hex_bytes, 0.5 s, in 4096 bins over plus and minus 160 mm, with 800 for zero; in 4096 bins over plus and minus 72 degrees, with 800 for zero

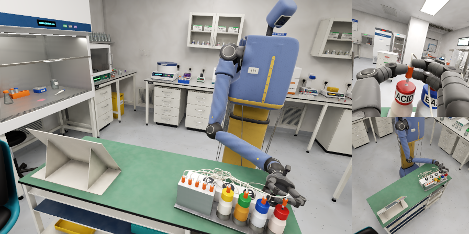R 441 528 525, -37 -17 -91, -91 -13 39, 6, tips 0 -16 158, 15 12 159, -15 13 160. Base. Camera 718, 2 38 92, 100 -6 0

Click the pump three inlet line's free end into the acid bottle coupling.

7B07FA8067FC812804FFF800800800800800800800800800800800800
